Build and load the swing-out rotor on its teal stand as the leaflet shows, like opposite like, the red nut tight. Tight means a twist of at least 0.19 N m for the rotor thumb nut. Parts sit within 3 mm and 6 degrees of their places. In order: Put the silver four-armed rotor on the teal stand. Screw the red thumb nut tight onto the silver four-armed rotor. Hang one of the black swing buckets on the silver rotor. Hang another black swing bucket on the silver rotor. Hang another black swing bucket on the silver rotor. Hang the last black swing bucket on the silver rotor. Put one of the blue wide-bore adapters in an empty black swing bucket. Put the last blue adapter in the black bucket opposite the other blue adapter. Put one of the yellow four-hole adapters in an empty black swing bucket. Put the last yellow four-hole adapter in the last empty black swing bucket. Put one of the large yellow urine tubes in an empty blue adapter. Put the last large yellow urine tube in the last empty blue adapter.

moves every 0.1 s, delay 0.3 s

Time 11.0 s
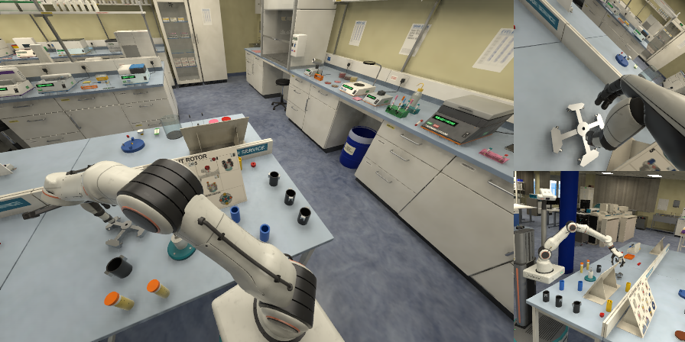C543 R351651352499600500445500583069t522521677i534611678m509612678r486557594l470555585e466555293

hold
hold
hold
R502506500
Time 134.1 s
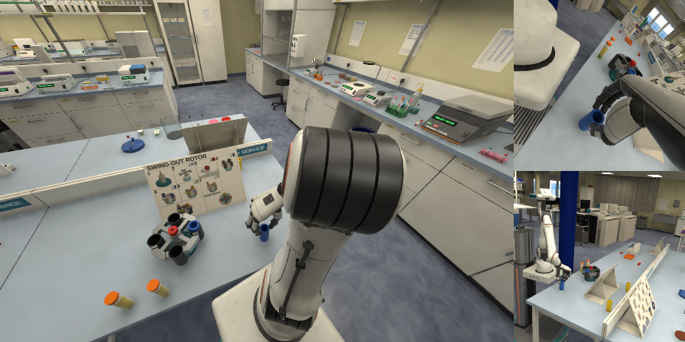C543 R514664339501600500405501469034t521540676i534595677m509595677r486557587l470557578e525531281

R500473500t503525493i498487497m500488496r500501497l500501497
R500473500t502523493i498488497r500501497
R500476500t502523494m500489496r499502498
R500484501t502522494
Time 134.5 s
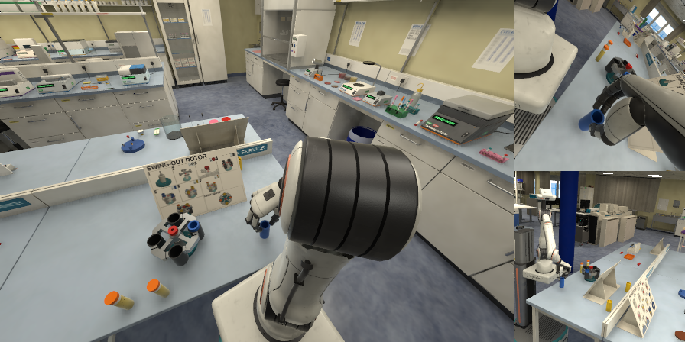C543 R514656340501600501405501470034t521540676i534595677m508595677r486558582l469558574e523531275

R500493501r499502499
hold
hold
hold
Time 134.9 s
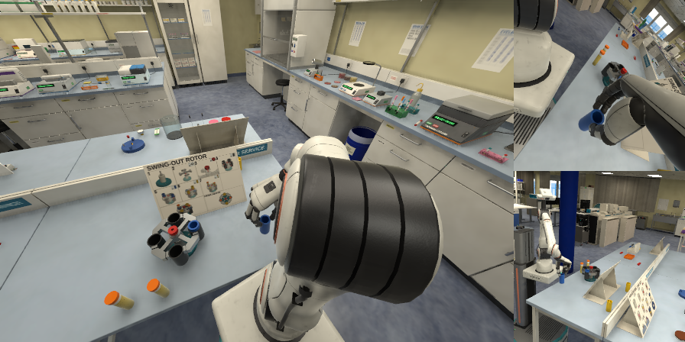C543 R514647340501600501405501470034t521539676i534595678m509595677r486560580l469559573e522531268

R490494501
R479488502
R468484502
R460483503
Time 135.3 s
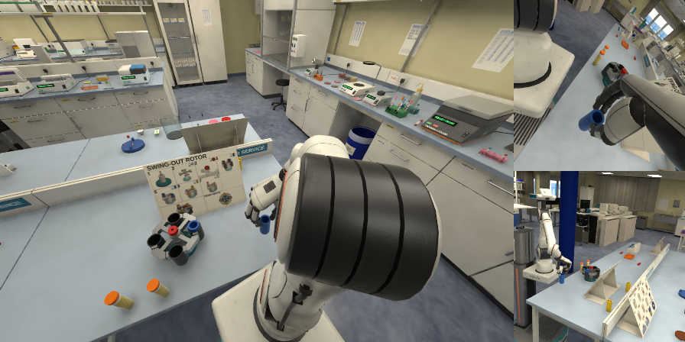C543 R513647340501600500405501470034t521539676i533595678m508595677r485560580l469559573e522531269

R454481504
R450480505
R449479505
R449479504
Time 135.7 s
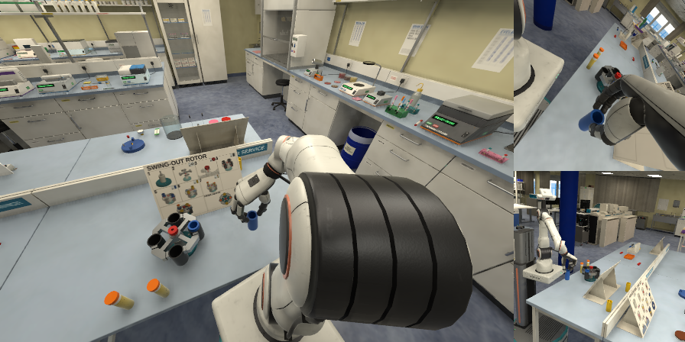C543 R499640341502600500405502469034t521539676i533595678m508595677r485560580l469559573e522531264

R450480504500503502500
R449480504500506502500
R448481503501508503500
R449482501501509503500
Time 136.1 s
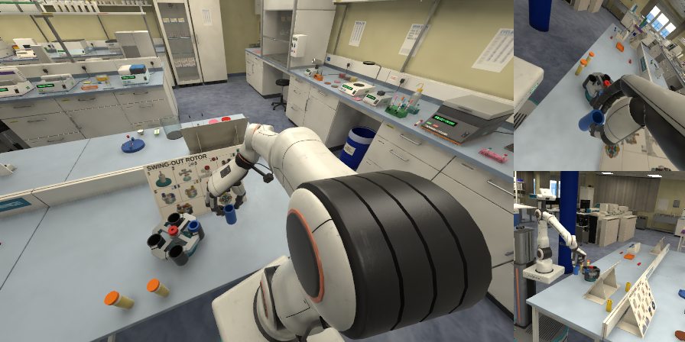C543 R476632343503600500405503470034t521539676i533595678m508595677r485560580l469559573e525531264

R448483499501511503500
R448484496501512503500
R448487492501511503500
R449491487501511503500
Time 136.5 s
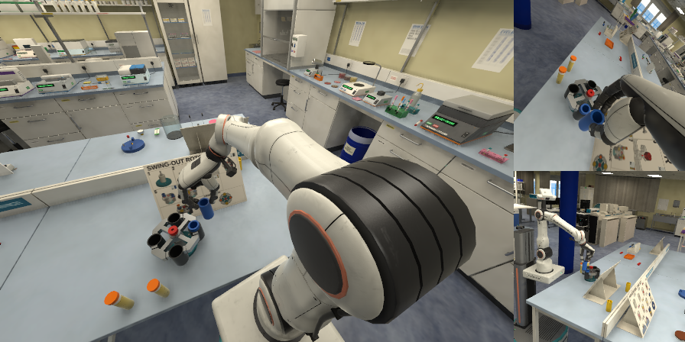C543 R454624344503600499402503482034t521539676i533595678m508595677r485560580l469559573e526531266

R450496481501511503500
R454501476501509503500
R457507472501506503500
R460512471501504503500
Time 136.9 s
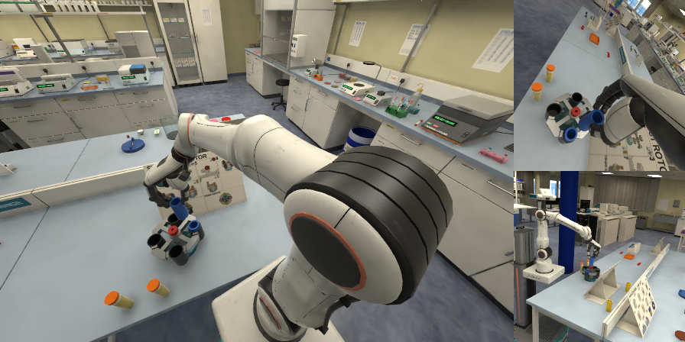C543 R431620340502600499400502499034t521539676i533595678m508595677r485560580l469559573e526531269

R468518475
R478521482500501502500
R488520489
R495516495
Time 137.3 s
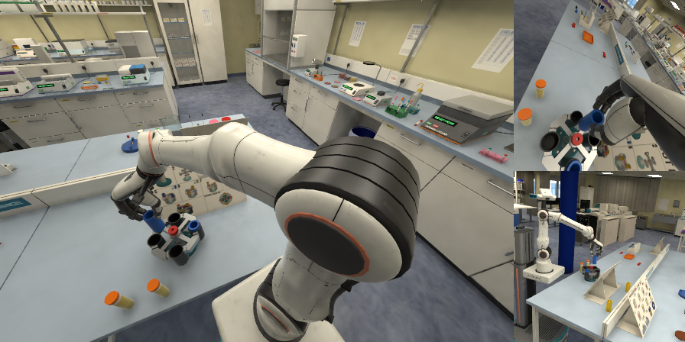C543 R412624329501600500400501507034t521539676i533594678m508595677r485560580l469559573e525531272

R500508499
hold
hold
hold
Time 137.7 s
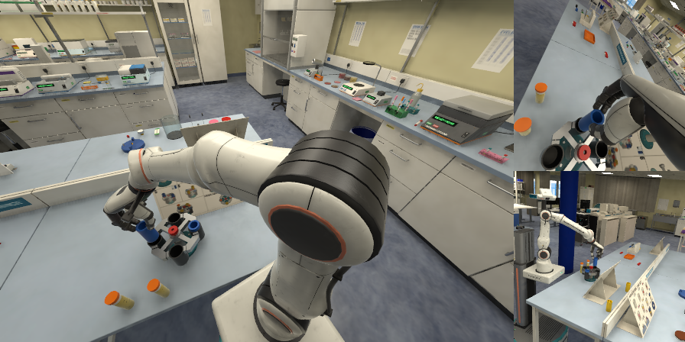C543 R407632324501600499400501507034t521539676i533594678m508595677r485560580l469559573e521531275

hold
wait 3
R502499500
hold
hold
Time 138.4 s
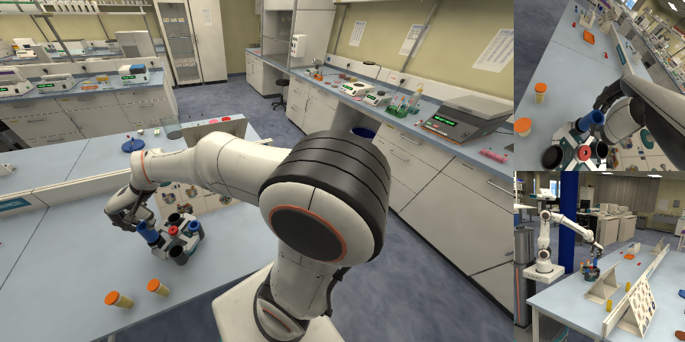C543 R407632325500600500400500508034t521539676i533594678m508595677r485560580l469559573e521531275

hold
R501504500
R501509500
R501510499
R501506500
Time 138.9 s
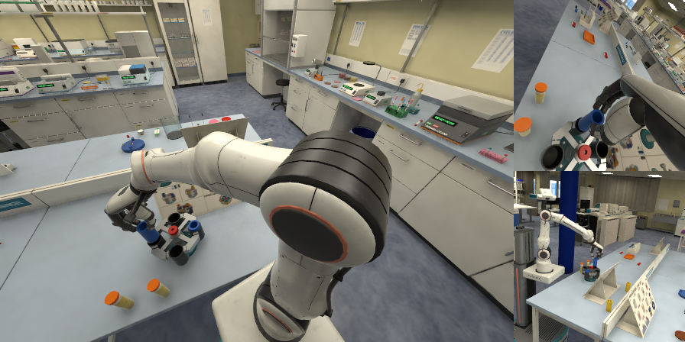C543 R407632325500600500400500508034t521539676i533594678m508595677r485560580l469559573e521531275

R501506500
R501508500
R501513500
R501517500
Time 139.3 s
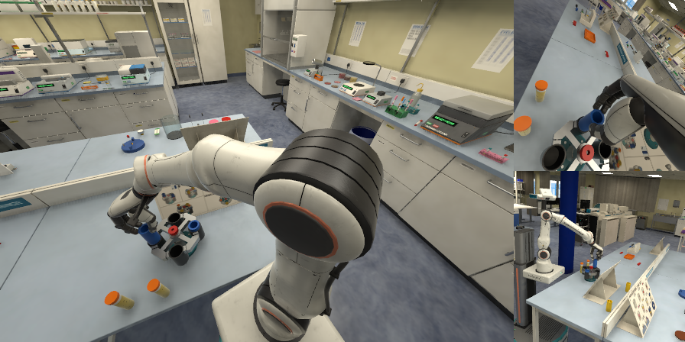C543 R407636324500600499400500508034t521539676i533594678m508595677r485560580l469559573e519531276

R501521500t501522494i499489497m500490497r500501499
R501521500
R501521499
R501517499
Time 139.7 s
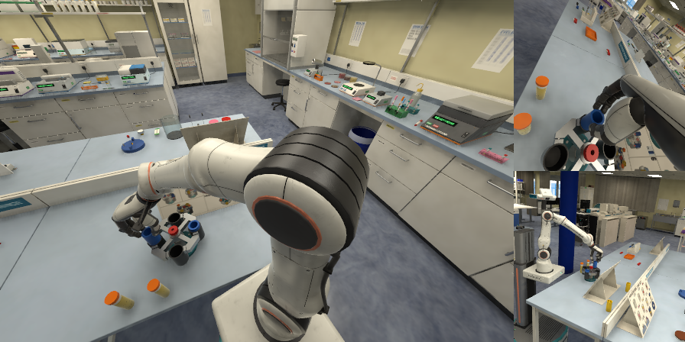C543 R407643324500600499400500507034t521539676i533594678m508595677r485560580l469559573e517531277

R501511500t502521494
R501506500
R501504500
R501503500t503520495
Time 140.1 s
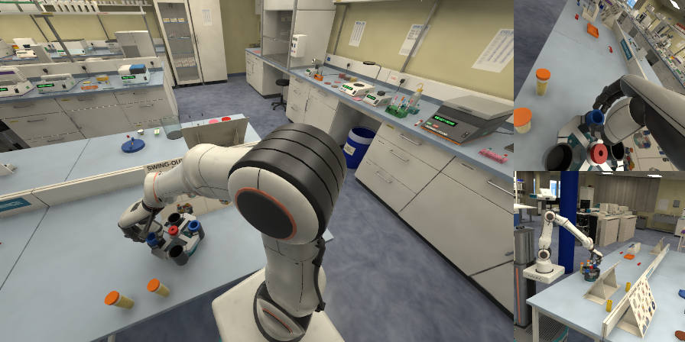C543 R406652324500600499400500507034t520539676i534594678m509596678r486561579l469559572e513532280

hold
R502500500
hold
R501500500
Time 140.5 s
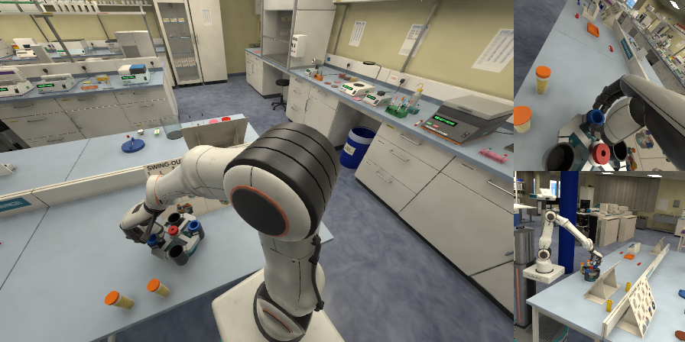C543 R406653324500600499400500507034t521539676i534594678m509595677r486561579l469559572e512532281

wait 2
R501499500t501516496i498492498m500493498
Rt500505499i499497499m500497499
R501498500t500499500i500501500m500501500
R501496500t500499500
R501487501t500499500i500502500m500502500
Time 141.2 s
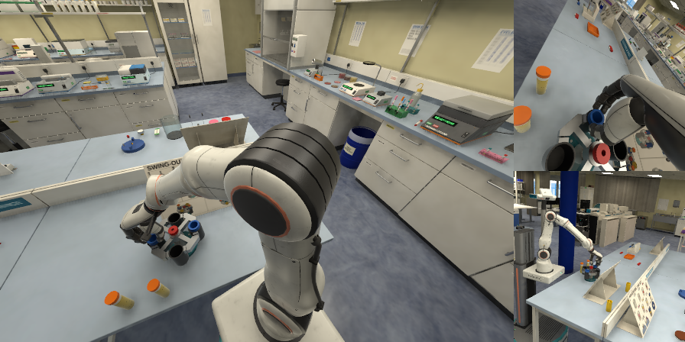C543 R406653324500600500400500507035t521539676i534594678m509595678r486561579l469559572e512532281

R503476503t500498500i500502500m500502500
R509469512t500494500i500506500m500506500r500499502l500499502
R515468523t500493500i500507500m500506500l501498505
R521471534500500500500r500497508l500498504
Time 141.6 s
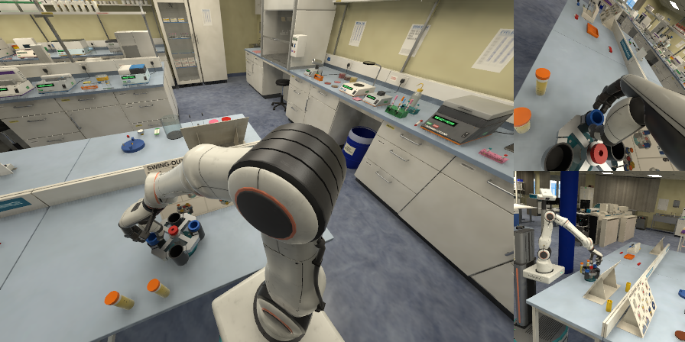C543 R406650324500600499400500508039t521537676i534597678m509597678r486561579l469559572e513532280

R525475541r500498506l501498508
R527477545m500501500
R527480545t500499500r500500503l501499506
R527482545r500500503
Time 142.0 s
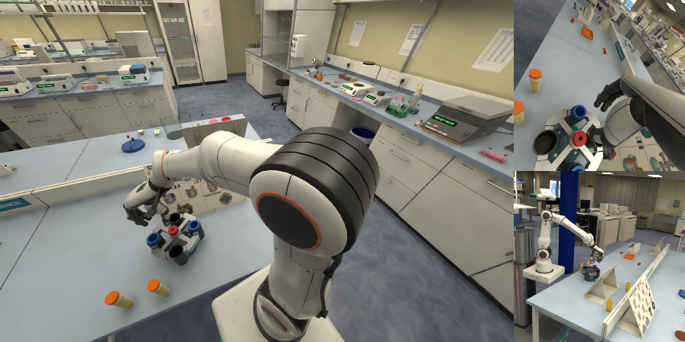C543 R413637336499600500400499508052t521530676i534603678m509604678r486558585l469557577e518531277

R528482546r500500503
R528483545r500500503
R528482546r500500503
R527482545500501499500
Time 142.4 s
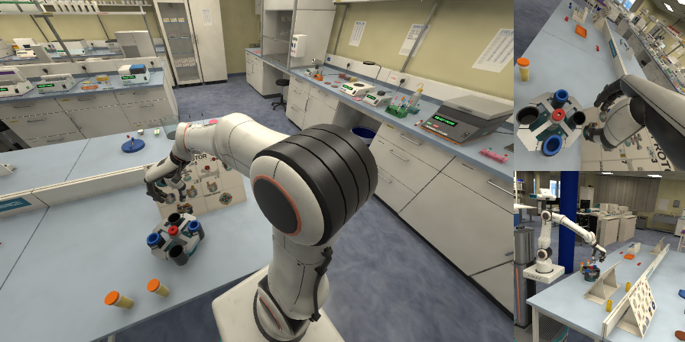C543 R425628355498600500400499507054t521529676i534604678m509604678r486558590l469555584e518531279

R527483545500502499500
R528483545501503499500
R527483545501504499500r500499501
R527483544500504499500
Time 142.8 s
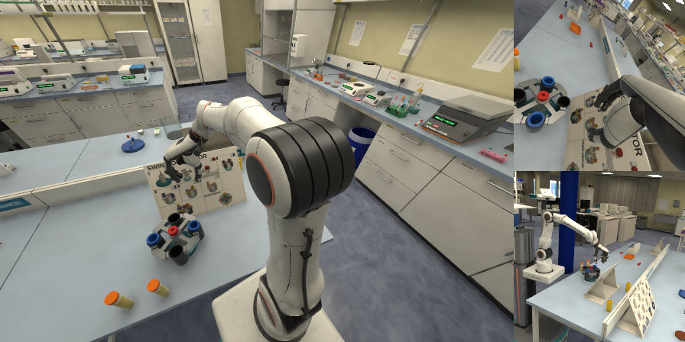C543 R436620374499600499400499508054t521529676i534604678m509604678r486558593l469555584e516532287

R528483545500504499500
R527485545501504500500
R526486546501505500500
R526490547501505499500
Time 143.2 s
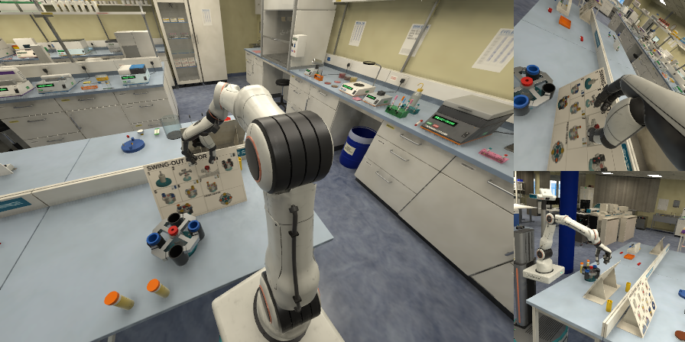C543 R448613394499600499401499514054t521529676i534604678m509604678r486557594l469555584e515534297

R525494547501505499500
R525500548501505500500
R523506548501505500500
R520514548501505500500
